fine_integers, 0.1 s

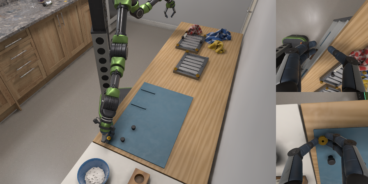R -50 -874 885, 0 0 -100, 46 89 0, 17, tips 0 -17 144, 12 17 146, -12 17 146. L 541 474 998, 0 0 -100, 100 -4 0, 30, tips 0 24 145, 12 -23 146, -12 -23 147. Base. Camera 71 -1562 1904, 5 72 -69, 100 -7 0
-5034,-87415,88496,-7428,-30524,6,1716,0,-1712,14416,1151,1729,14598,-1152,1699,14607,54108,47416,99822,22626,21741,-29,2968,0,2397,14543,1152,-2267,14646,-1151,-2296,14655,0,0,0

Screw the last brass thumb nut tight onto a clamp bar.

-5031,-87409,88840,-7428,-30524,8,263,0,-745,14031,1152,900,14310,-1152,912,14346,54094,47429,99824,22624,21740,-30,2985,0,2338,14536,1152,-2228,14640,-1151,-2306,14650,3,-6,-4
